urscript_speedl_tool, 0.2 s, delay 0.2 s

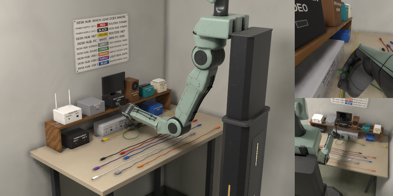R -109 959 2317, -37 83 42, 71 -3 70, 0, tips 23 43 128, 25 67 131, 8 55 75, -14 51 67. Base. Camera 1760, 0 32 95, 100 0 0

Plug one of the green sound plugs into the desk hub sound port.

speedl(in_tool([0.010, -0.003, 0.010, -0.01, 0.00, 0.02]), a=5)
rq_move(255)
set_thumb([0.000, 0.000, 0.000])
set_index([0.000, 0.000, 0.000])
set_middle([0.000, 0.000, 0.000])
set_ring([0.000, 0.000, 0.000])
set_base([0.000, 0.000, 0.00])
